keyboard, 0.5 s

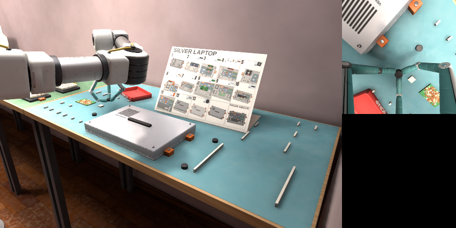R -283 399 1053, 0 100 0, -93 0 37, 15, tips 0 -15 166, 11 6 166, -11 7 166. Base. Camera 418, 0 39 92, 100 1 0

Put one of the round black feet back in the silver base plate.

> d79 r7 s42 x14
